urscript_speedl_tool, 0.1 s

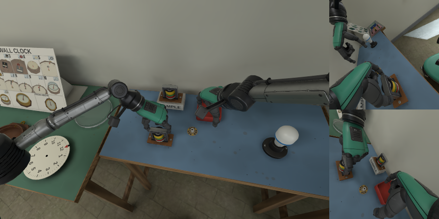R 95 483 342, 1 100 1, -40 0 91, 53, tips 15 0 124, 15 93 125, 6 44 74, -10 40 66, -21 39 59. L -79 545 321, 0 100 -1, -98 1 19, 40, tips 14 -8 124, 15 -81 125, 6 -45 63, -10 -43 56, -22 -42 52. Base. Camera 617, -8 79 61, 99 10 0

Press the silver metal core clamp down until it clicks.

speedl(in_tool([0.000, 0.000, 0.000, 0.00, 0.00, 0.00]), a=5) # right
rq_move(115) # right
set_thumb([0.000, 0.000, 0.000]) # right
set_index([0.000, 0.000, 0.000]) # right
set_middle([0.000, 0.000, 0.000]) # right
set_ring([0.000, 0.000, 0.000]) # right
set_little([0.000, 0.000, 0.000]) # right
speedl(in_tool([0.004, 0.001, 0.007, 0.00, 0.00, 0.00]), a=5) # left
rq_move(189) # left
set_thumb([-0.002, 0.068, 0.021]) # left
set_index([-0.004, -0.068, 0.024]) # left
set_middle([0.000, 0.000, 0.000]) # left
set_ring([0.000, 0.000, 0.000]) # left
set_little([0.000, 0.000, 0.000]) # left
set_base([0.000, 0.000, 0.00])
